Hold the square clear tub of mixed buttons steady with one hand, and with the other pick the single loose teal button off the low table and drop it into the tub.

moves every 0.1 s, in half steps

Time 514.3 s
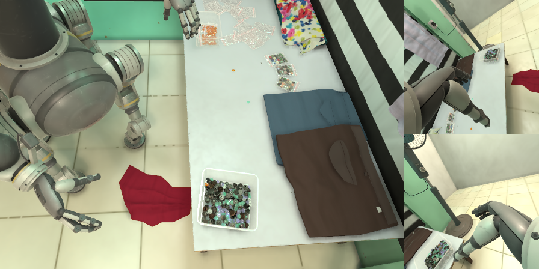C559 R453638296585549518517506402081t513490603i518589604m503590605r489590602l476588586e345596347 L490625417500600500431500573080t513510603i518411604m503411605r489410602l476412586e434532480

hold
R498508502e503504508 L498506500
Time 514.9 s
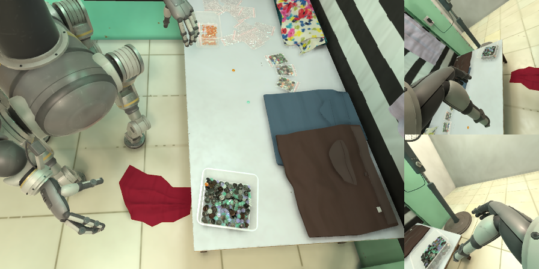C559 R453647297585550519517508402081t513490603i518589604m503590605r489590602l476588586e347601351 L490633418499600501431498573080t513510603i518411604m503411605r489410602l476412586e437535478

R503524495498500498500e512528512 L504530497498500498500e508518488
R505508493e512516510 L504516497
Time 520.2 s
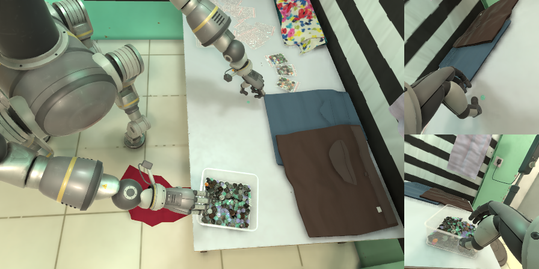C559 R508684314551582527585456472042t513512604i518567605m503567605r490567602l477569592e398621315 L557699416500600500405501531013t514479590i514443591m505463563r491466555l482468550e480604447

hold
hold
hold
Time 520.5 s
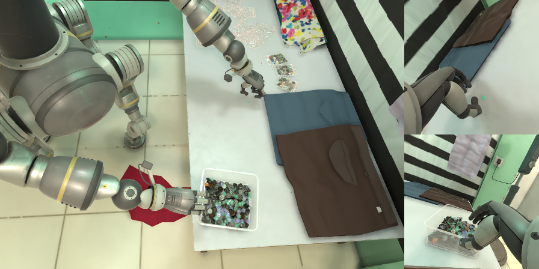C559 R507684314551582527585456472042t513512604i518567605m503567605r490567602l477569592e398621316 L558699416501600500405501532013t514479590i514443591m505463563r491466555l482468550e481604447

R502512500t500503500i500497500m500497500r500497500l500498500 L500506500
R504526499t500505500i500495500m500495500r500495500l500496500 L498512500
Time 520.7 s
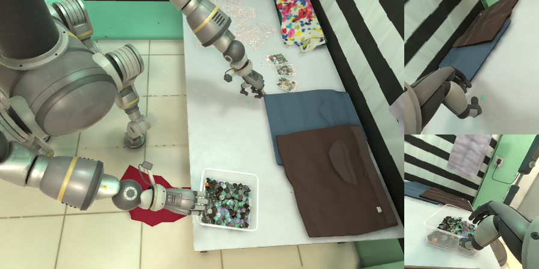C559 R508684314551582527585456472041t513512604i518566605m503566605r490566602l477569592e399621317 L557699416501600500405501531013t514479590i514443591m505463563r491466555l482468550e481605446

R506534501500500502500t500505500i500495500m500495500r500495500 L498516500
R506538499t500504500i500495500m500495500r500495500l500496500 L500518500
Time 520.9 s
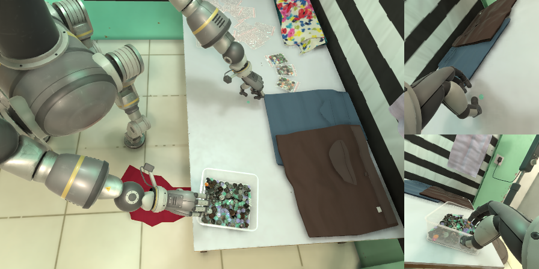C559 R508688314551582527586457472034t513516604i518562605m503562605r490563602l477566592e402621321 L557701416501600500405501532013t514479590i514443591m505463563r491466555l482468550e481605446

R504534497t500504500i500495500m500495500r500495500l500496500 L500520500500500502500
R504528499t500504500i500495500m500495500r500495500l500496500 L500522500
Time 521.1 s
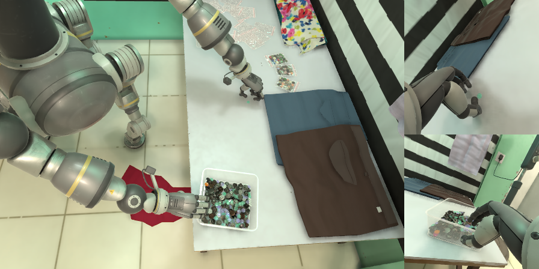C559 R509691314550582527586457472030t513517604i518560605m503560605r490560602l476564592e406621324 L557702416500600500405500532013t514479590i514443591m505463563r491466555l482468550e483606444

R504518499t500504500i500495500m500495500r500495500l500496500 L500520500
R502512502t500504500i500495500m500495500r500495500l500495500 L498518500
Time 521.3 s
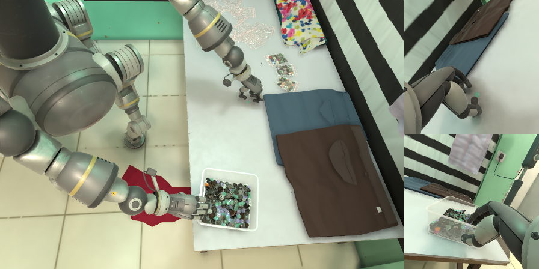C559 R509694314550582527586457472025t513520604i518557605m504557605r490557602l476562592e409621325 L557705416500600500405500532013t514479590i514443591m505463563r491466555l482468550e484606443

Rt500504500i500495500m500495500r500495500l500495500 L498512500
R500502498t500505500i500495500m500495500r500495500l501494500 L498512500
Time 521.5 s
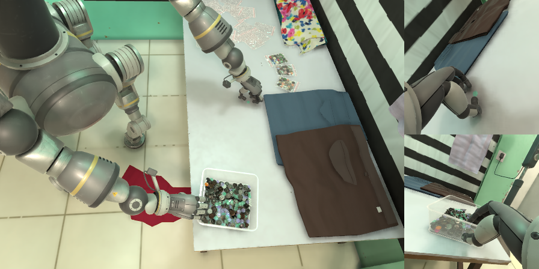C559 R509695314550582527586457472018t513522605i518553605m504553605r490553602l476558592e410621325 L557707416500600500405500532013t514479590i514443591m505463563r491466555l482468550e485606442

Rt500504500i500495500m500495500r500495500l501494500 L500510500
Rt500505500i500495500m500495500r500494500l500494500 L500508500
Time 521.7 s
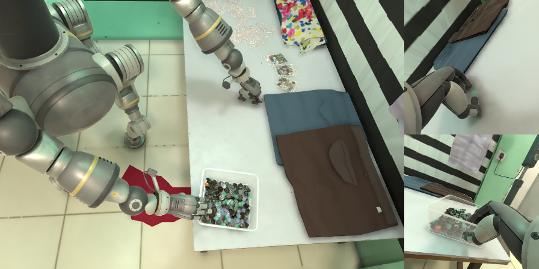C559 R509695314550582527586457472012t513525605i518550605m504550605r490550602l477554592e410621325 L557708416500600500405500532013t514479590i514443591m505463563r491466555l482468550e486607442

Rt500505500i500495500m500495500r500494500l500494500
Rt500505500i500495500m500495500r500494500l500500499
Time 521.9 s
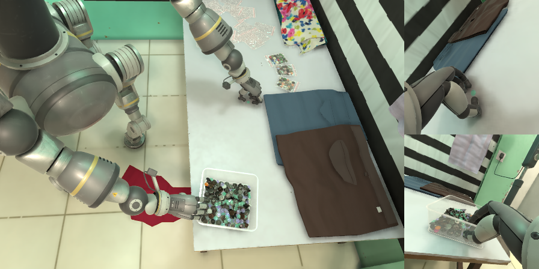C559 R509695314550582527586457472006t513528605i518547606m504547606r490547603l477551592e410621325 L557708416500600500405500532013t514479590i514443591m505463563r491466555l482468550e486607441

Rt500505500i500495500m500495500r500499499 L500504500
Rt500503499i500499499m500499499r500498499l500499500
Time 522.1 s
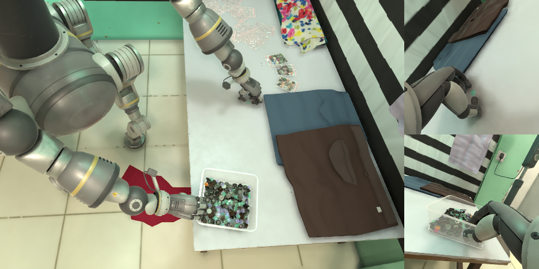C559 R509695314550582527586457472003t513529605i518545606m503545606r489546603l477551591e410621325 L557708416500600500405500532013t514479590i514443591m505463563r491466555l482468550e486607441

Rt500507497i500497498m500499498r500497499l500501500 Li499499501
Rt501512495i499493496m500498497l500499500
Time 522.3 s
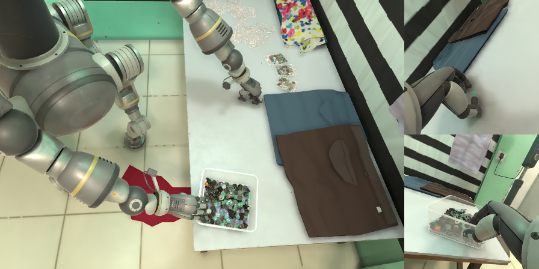C559 R509695314550582527586457472003t513529605i518545606m503544605r489545603l477551592e410621325 L557708416500600500405500532013t514479590i514443591m505463563r491466555l482468550e486607441

Rm500498499 Li499498502
Rt501514496i500494497m500497500r501497499 L498502500t500499500i500500501
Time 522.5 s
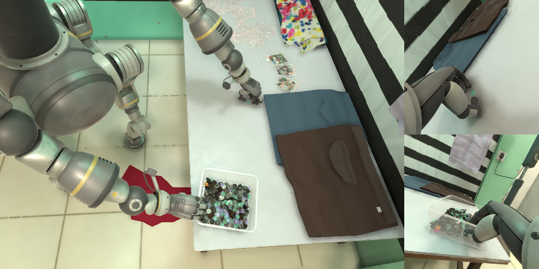C559 R509695314550582527586457472001t513530604i517543605m503544605r489545603l477551591e410621325 L557708416500600500405500532013t514479590i514443591m505463563r491466555l482468550e486607441

Rt501512496m500496499 Lt500495500i500504501
hold
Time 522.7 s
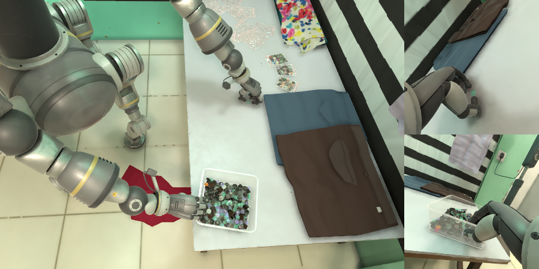C559 R509695314550582527586457472000t513531604i518544605m503544605r489545603l477551591e410621325 L557708416500600500405500532011t514477590i514444591m505463563r491466555l482468550e486607441

Li500504500
Li500505500
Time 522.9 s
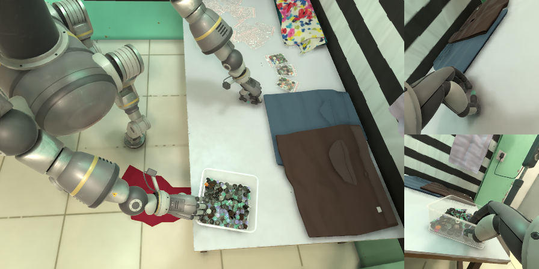C559 R509695314550582527586457472000t513531604i518543605m503544605r490545603l477551591e410621325 L557708416500600500405500532007t514474590i515446591m505463563r491466555l482468550e486607441

Lt500499500
Lt500498501i500504501
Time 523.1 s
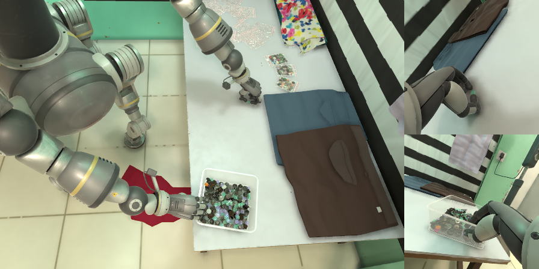C559 R509695314550582527586457472000t513531604i518543605m503544605r490545603l477551591e410621325 L557708416500600500405500532004t514474590i515449591m505463563r491466555l482468550e486607441

Li500504501
Lt500497500i500504501
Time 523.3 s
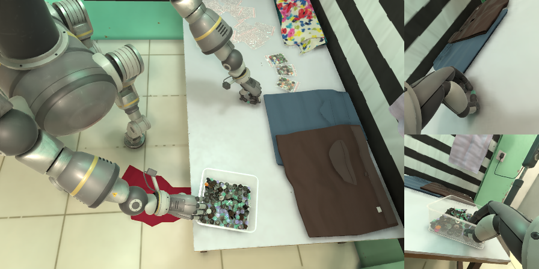C559 R509695314550582527586457472000t513531604i518543605m503544605r490545603l477551591e410621325 L557708416500600500405500532003t514473591i515451591m505463563r491466555l482468550e486607441

Lt500496500i500505501
Lt500499499i500501499m500500499
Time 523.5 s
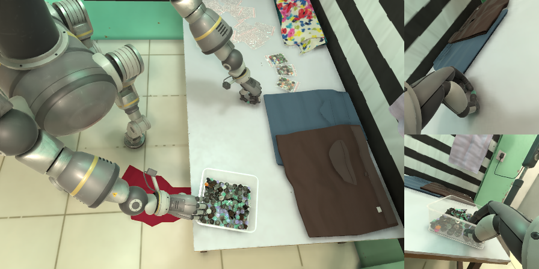C559 R509695314550582527586457472000t513531604i518543605m503544605r490545603l477551591e410621325 L557708416500600500405500532002t514472591i515452592m505464563r491466555l482468550e486607441

Lt501496497i501503497m500500497r500500498l500500498
L498504500
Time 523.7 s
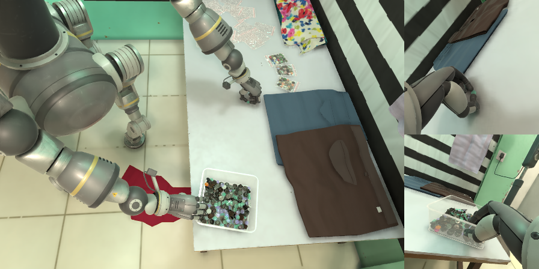C559 R509695314550582527586457472000t513531604i518543605m503544605r490545603l477551591e410621325 L557708416500600500405500532002t514472591i515452592m505463562r491466555l482468550e486607441

Lt501497498m500500497r500500498l501500498
Lt501497499m500500497r500500498l501500498
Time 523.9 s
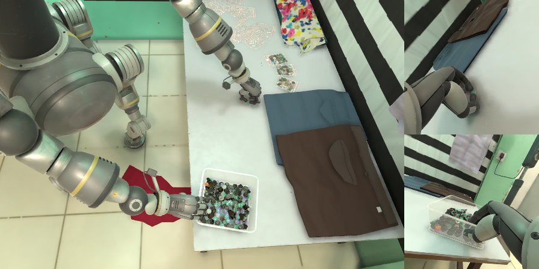C559 R509695314550582527586457472000t513531604i518543605m503544605r490545603l477551591e410621325 L557708416500600500405500532002t514472590i516452591m505463560r491466553l482467548e486607441

hold
L500502500m500500497r500500498l500500498
hold
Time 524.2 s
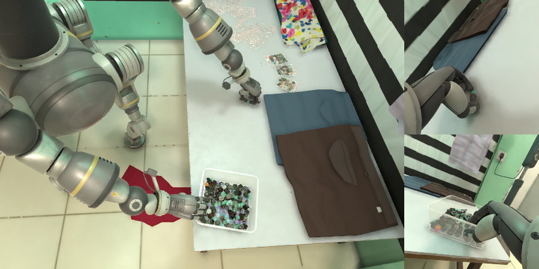C559 R509695314550582527586457472000t513531604i518543605m503544605r490545603l477551591e410621325 L557708416500600500405500532002t514472590i516452591m505463557r492466552l482467547e486607441

L500504500m500500498r500500498l500499498
hold
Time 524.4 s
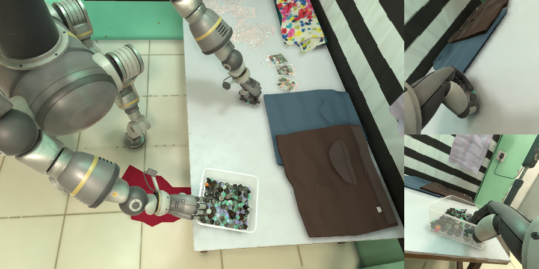C559 R509695314550582527586457472000t513531604i518543605m503544605r490545603l477551591e410621325 L557708416500600500405500532002t515472590i516452591m505463556r492466550l482467545e486607441

Li500503499m500499498r500499498
hold
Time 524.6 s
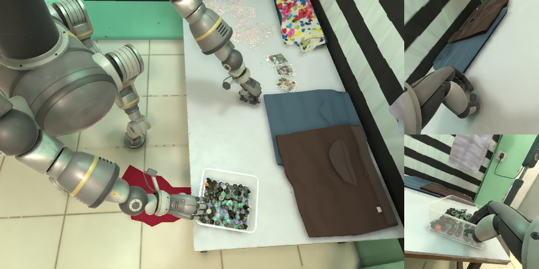C559 R509695314550582527586457472000t513531604i518543605m503544605r490545603l477551591e410621325 L557708416500600500405500532002t514472590i516452591m505463554r492466549l482466545e486607441

hold
L498498502
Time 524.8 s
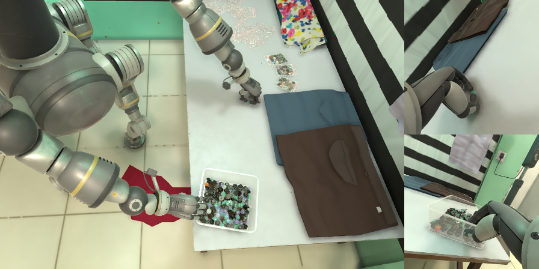C559 R509695314550582527586457472000t513531604i518543605m503544605r490545603l477551591e410621325 L557708416500600500405500532002t514472590i515452591m505462554r492465549l482466545e486607441

L498492502
L500484500t500496499i500504499r500499499l500499499
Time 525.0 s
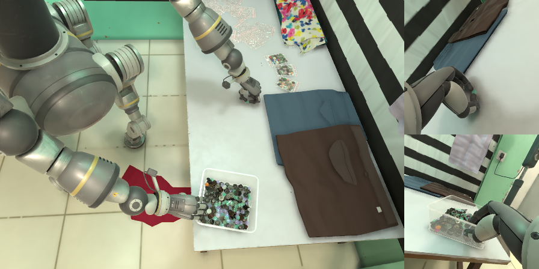C559 R509695314550582527586457472000t513531604i518543605m503544605r490545603l477551591e410621325 L557707416500600500405500532002t515472590i515452591m505462554r492465549l482466544e485607442

L502480498
L500476498
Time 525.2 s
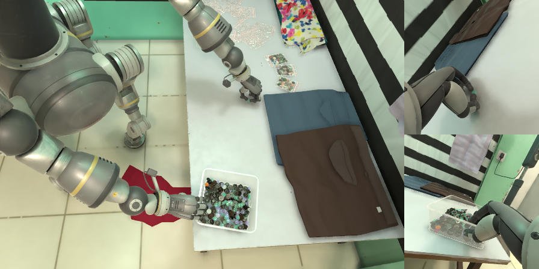C559 R509695314550582527586457472000t513531604i518543605m503544605r490545603l477551591e410621325 L557705416500600500405500532002t514472590i515452592m505462554r492465548l482465544e484606443

L499470496500502500500t501495498i501505498
L498458488498506498500
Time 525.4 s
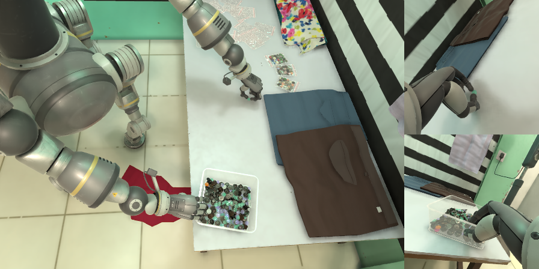C559 R509695314550582527586457472000t513531604i518543605m503544605r490545603l477551591e410621325 L557701415500600500405500533002t514472591i515453592m505462554r492464548l482465544e482605445

L494450479495510495500
L488444464492516491500
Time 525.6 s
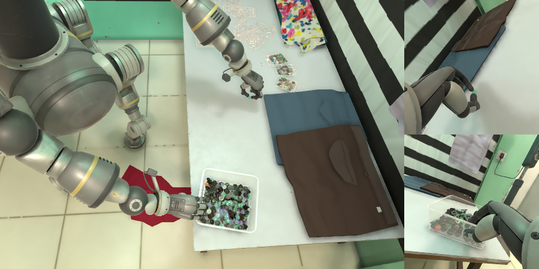C559 R509695314550582527586457472000t513531604i518543605m503544605r490545603l477551591e410621325 L556695412502600497407503537002t515472591i515453592m505462554r492464548l482465544e480603448

Rm501496498r500496498 L485442448490522490500
L482444432488524490500
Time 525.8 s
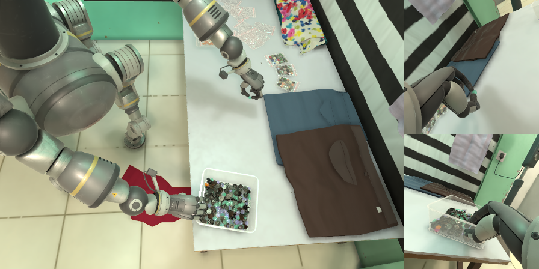C559 R509695314550582527586457472000t513531604i518543605m503544605r489545603l477551591e410621325 L554689406506600493411508545002t515472591i515453592m505462554r492464548l482465544e478601452

L478450421488524490500
L478458417488522488500
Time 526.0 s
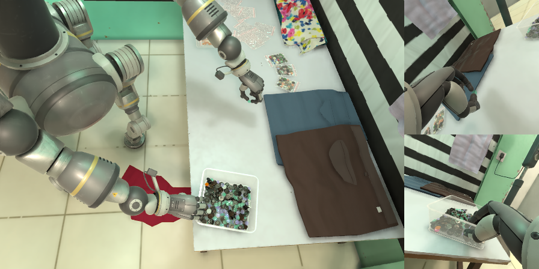C559 R509695314550582527586457472000t513531604i518543605m504544605r489545603l477551591e410621325 L552684397509599488416514552002t515472591i515453592m505462554r492464548l482465544e477600453

L477464413488522488500
L477470411488524488500
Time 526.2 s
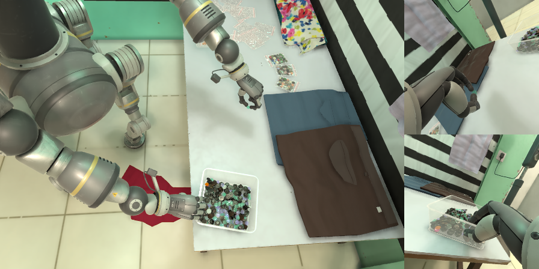C559 R509695314550582527586457472000t513531604i518543605m504544605r489545603l477551591e410621325 L549680387512598483421520558002t515472591i515453592m505462554r492464548l482465544e476601452

L476476409488524490500
L474480409488524490500
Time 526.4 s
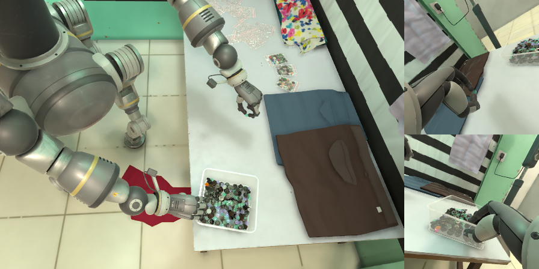C559 R509695314550582527586457472000t513531604i518543605m504544605r489545603l477551591e410621325 L547677377514596478427526564002t515472591i515453592m505462554r492464548l482465544e477602451

L476484407486524488500
L476490407488524488500
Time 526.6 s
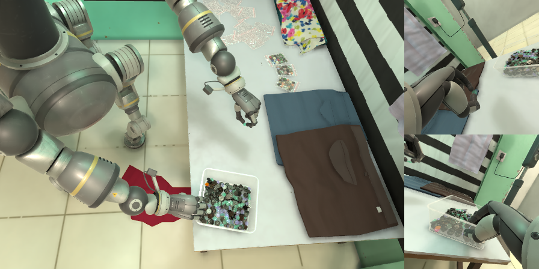C559 R509695314550582527586457472000t513531604i518543605m504544605r489545603l477551591e410621325 L544676367517594471435532569002t515472591i515453592m505462554r492464548l482465544e479603449

L476496407488522490500
L474500407488522490500
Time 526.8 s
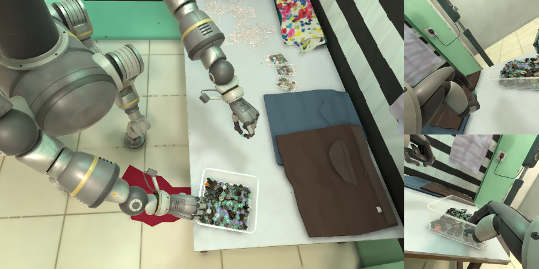C559 R509695314550582527586457472000t513531604i518543605m504544605r489545603l477551591e410621325 L541675356518592466442538572002t515472591i515453592m505462554r492464548l482465544e481606445

L476506407488524490500
L476512407488524488500
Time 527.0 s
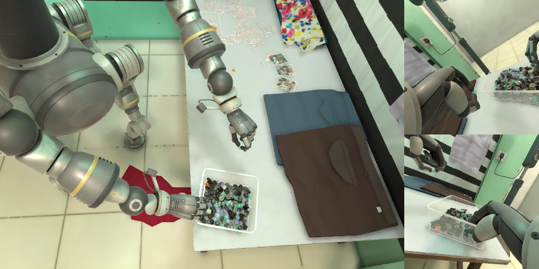C559 R509695314550582527586457472000t513531604i518543605m504544605r489545603l477551591e410621325 L539676346518590460450543575002t515472591i515453592m505462554r492464548l482465544e484608440

L478518408488524488500
L476526409488524490500
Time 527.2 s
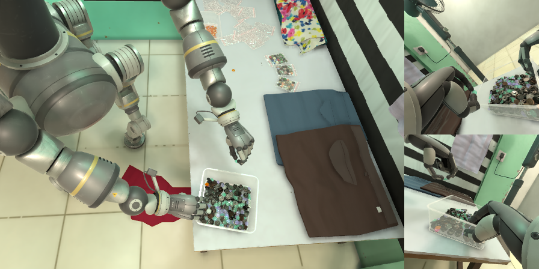C559 R509695314550582527586457472000t513531604i518543605m504544605r489545603l477551591e410621325 L536678335518587455459549577002t515472591i515453592m505462554r492464548l482465544e489610434

L479534414488522490500
L479542424490520491500
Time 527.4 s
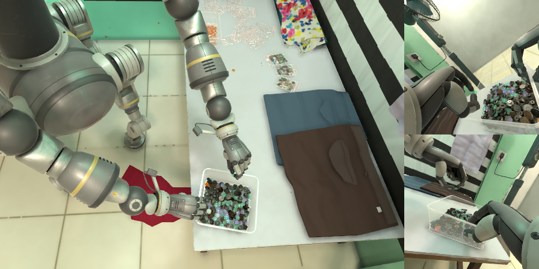C559 R509695314550582527586457472000t513531604i518543605m504544605r489545603l477551591e410621325 L534683326518584449468554578002t515472591i515453592m505462554r492464548l482465544e493612426

L483548436492516491500
L488548451493512495500
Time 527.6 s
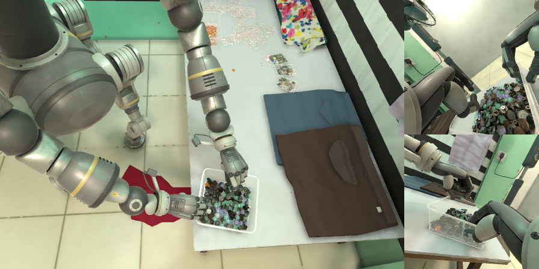C559 R509695314550582527586457472000t513531604i518543605m504544605r489545603l477551591e410621325 L532688320517582446474557578002t515472591i515453592m505462554r492464548l482465544e496614418

L490544463495510497500
L496534476
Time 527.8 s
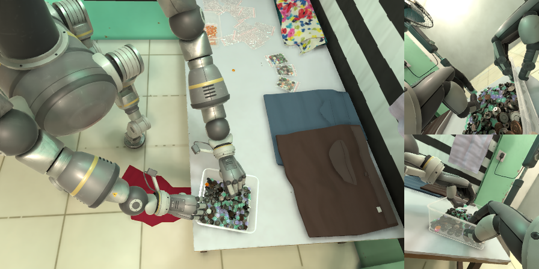C559 R509695314550582527586457472000t513531604i518543605m504544605r489545603l477551591e410621325 L531692316516581444477558578002t515472591i515453592m505462554r492464548l482465544e497615410

L498524486500502498500t500496499i501505497
L497512494
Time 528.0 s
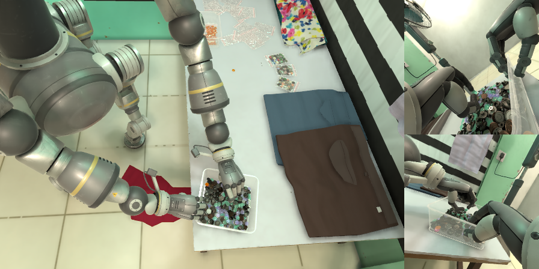C559 R509695314550582527586457472000t513531604i518543605m504544605r489545603l477551591e410621325 L531694315517581444478558578002t514472591i516453592m505462554r492464548l482465544e497616406

hold
L500500500
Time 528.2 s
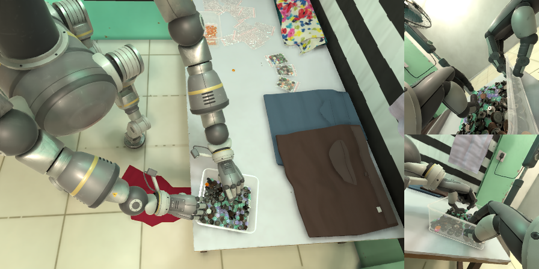C559 R509695314550582527586457472000t513531604i518543605m504544605r489545603l477551591e410621325 L531695315517581444478558578002t514473591i516453591m505462554r492464548l482465544e497616405

hold
Lt500496498i500503498
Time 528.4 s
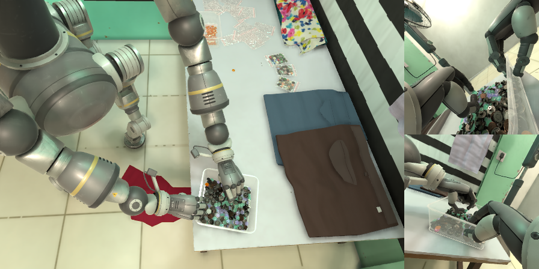C559 R509695314550582527586457472000t513531604i518543605m504544605r489545603l477551591e410621325 L531695315517581444477558578002t514473591i516453591m505462554r492464548l482465544e497616405

Lt500499499i500501499
Lt500501500i500499500
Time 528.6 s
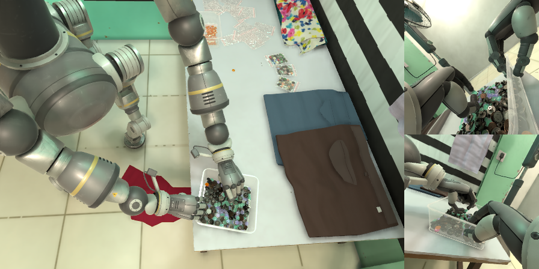C559 R509695314550582527586457472000t513531604i518543605m504544605r489545603l477551591e410621325 L531695315517581444477558578002t514473591i516453591m505462554r492464548l482465544e497616405

hold
Lt500502500i500498500
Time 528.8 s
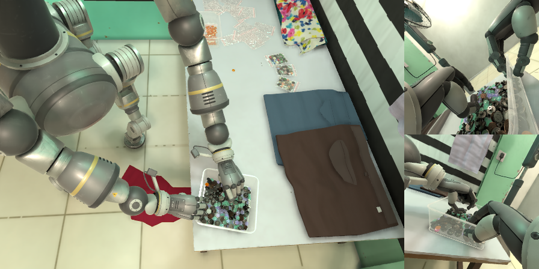C559 R509695314550582527586457472000t513531604i518543605m504544605r489545603l477551591e410621325 L531695315517581444477558578003t514473591i516453591m505462554r492464548l482465544e497616405

Lt500504500i499494500m500501504r500501503l500501503
Lt500506499i499491500m500501506r500501504
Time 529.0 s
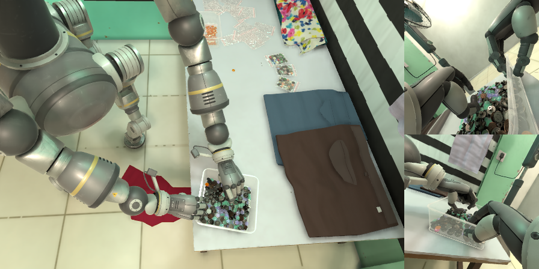C559 R509695314550582527586457472000t513531604i518543605m504544605r489545603l477551591e410621325 L531695315517581444477558578007t514476591i515449591m505463556r492465550l482466545e497616405

Lt500506500i499492500m500501506r500501503
Rr501495498 Lt500502499m500500504l501501503
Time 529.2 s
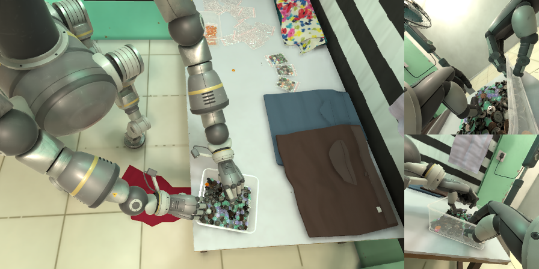C559 R509695314550582527586457472000t513531604i518543605m504544605r489545603l477551591e410621325 L531695315517581444477558578013t514479591i514444591m505464560r492466552l482466547e497616405

Lm500500503r500500502
Lt500499500
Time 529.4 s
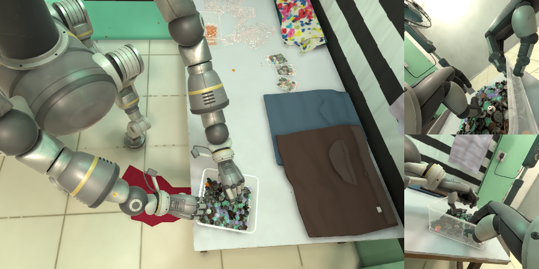C559 R509695314550582527586457472000t513531604i518543605m504544605r489544603l477551591e410621325 L531695315517581444477558578013t514479590i514443591m505464562r492466553l482467548e497616405

Lr500500502l500500502
Lr500500502
hold
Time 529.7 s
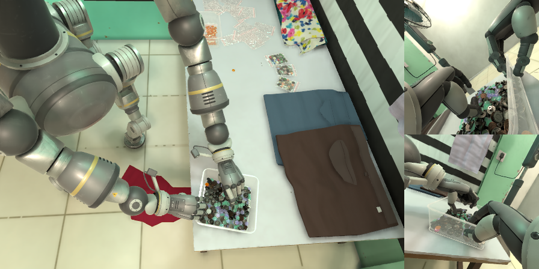C559 R509695314550582527586457472000t513531604i518543605m504544605r489544603l477551591e410621325 L531695315517581444477558578013t514479591i514443591m505464562r492466555l482467550e497616405

hold
Rt501506498i499497499m500498499r501498499 L500492500t500504500i500496500
